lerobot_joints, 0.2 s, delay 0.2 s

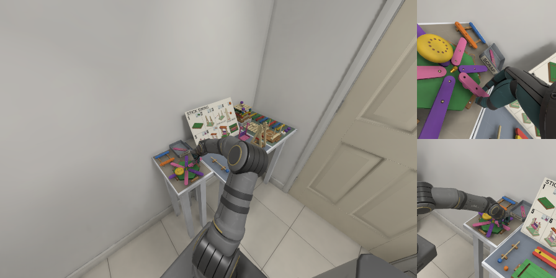R joints 83 39 51 104 -35 18 -11, 463 -296 821, -2 -9 -100, 99 -16 0, 8, tips 13 24 105, 13 53 106, 6 37 57. Torso joints 454. Base. Camera -1 94 1441, 54 -58 -60, -73 -68 0
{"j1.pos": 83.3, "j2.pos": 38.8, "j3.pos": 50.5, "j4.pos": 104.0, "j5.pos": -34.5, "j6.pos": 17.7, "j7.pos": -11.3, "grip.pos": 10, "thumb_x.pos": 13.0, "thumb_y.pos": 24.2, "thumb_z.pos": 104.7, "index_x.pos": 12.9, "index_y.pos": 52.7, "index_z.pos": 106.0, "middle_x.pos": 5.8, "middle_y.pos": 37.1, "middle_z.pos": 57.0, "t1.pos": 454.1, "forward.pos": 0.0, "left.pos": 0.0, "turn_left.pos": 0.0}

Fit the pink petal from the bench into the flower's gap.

{"j1.pos": 82.7, "j2.pos": 39.0, "j3.pos": 49.8, "j4.pos": 104.1, "j5.pos": -34.8, "j6.pos": 17.2, "j7.pos": -11.0, "grip.pos": 0, "thumb_x.pos": 13.7, "thumb_y.pos": 30.2, "thumb_z.pos": 103.5, "index_x.pos": 13.7, "index_y.pos": 46.7, "index_z.pos": 104.5, "middle_x.pos": 5.7, "middle_y.pos": 37.0, "middle_z.pos": 57.5, "t1.pos": 454.1, "forward.pos": -0.2, "left.pos": -0.1, "turn_left.pos": 0.0}
